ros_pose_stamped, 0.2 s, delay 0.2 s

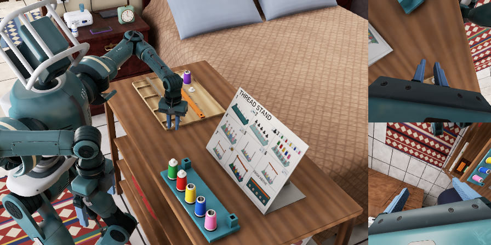R 414 -290 369, 0 0 -100, 0 100 0, 110. L 280 394 110, -1 0 -100, -99 -17 1, 22. Base. Camera 953 -899 1220, -35 72 -60, 90 43 0
right_pose: {position: {x: 0.4144, y: -0.2904, z: 0.3693}, orientation: {x: 0.000, y: -1.000, z: 0.000, w: 0.000}}
right_gripper: {position: 0.1100}
left_pose: {position: {x: 0.2795, y: 0.3945, z: 0.1100}, orientation: {x: 0.763, y: -0.646, z: -0.003, w: 0.004}}
left_gripper: {position: 0.0217}
base: {forward: 0.0000, left: 0.0000, turn_left: 0.000}

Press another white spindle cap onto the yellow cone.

right_pose: {position: {x: 0.4143, y: -0.2905, z: 0.3691}, orientation: {x: 0.000, y: -1.000, z: 0.000, w: 0.000}}
left_pose: {position: {x: 0.2263, y: 0.4755, z: 0.0953}, orientation: {x: 0.857, y: -0.515, z: -0.005, w: 0.002}}
